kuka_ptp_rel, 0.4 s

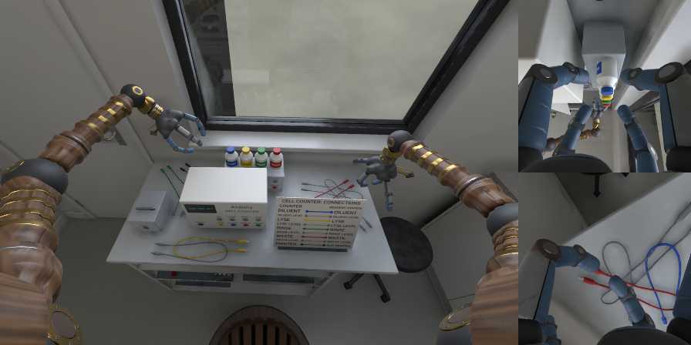R joints 62 68 -96 71 71 -78 -91, 716 -537 924, 0 0 -100, -23 97 0, 26, tips 0 -23 163, 146 0 157, 0 23 163, -146 0 157. L joints 47 73 -81 62 110 -82 -126, 815 283 1117, -2 -64 -77, 73 52 -45, 69, tips 0 45 179, 44 0 179, 0 -44 179, -44 0 179. Torso joints 503. Base. Head 0 50. Camera 115 -1 1743, 64 0 -77, 0 -100 0

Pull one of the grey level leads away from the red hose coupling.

R: PTP_REL {A1 -1.00, A2 -1.08, A3 -1.40, A4 -2.51, A5 -0.12, A6 2.39, A7 -0.74}
R: GRIP(26.1)
L: PTP_REL {A1 -1.80, A2 -3.98, A3 -1.93, A4 -5.09, A5 -1.41, A6 2.81, A7 -5.24}
L: GRIP(69.1)
SET_torso({t1 -1.1})
